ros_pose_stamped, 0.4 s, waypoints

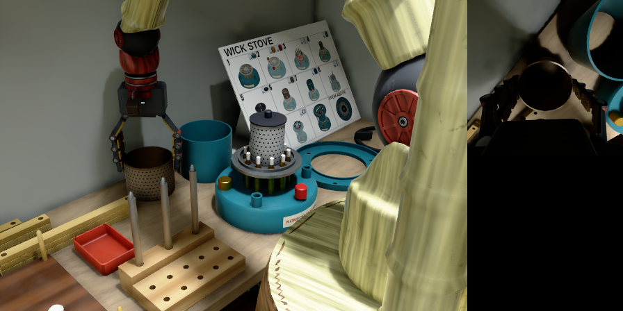R 655 -150 65, 1 0 -100, -77 -64 -1, 104. Camera -80 435 564, 57 -68 -46, -77 -64 -1
pose: {position: {x: 0.6552, y: -0.1496, z: 0.0654}, orientation: {x: -0.906, y: 0.423, z: -0.004, w: 0.003}}
gripper: {position: 0.1042}

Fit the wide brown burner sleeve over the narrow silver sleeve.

pose: {position: {x: 0.5856, y: -0.1558, z: 0.2018}, orientation: {x: -0.906, y: 0.423, z: -0.004, w: 0.003}}
gripper: {position: 0.0914}
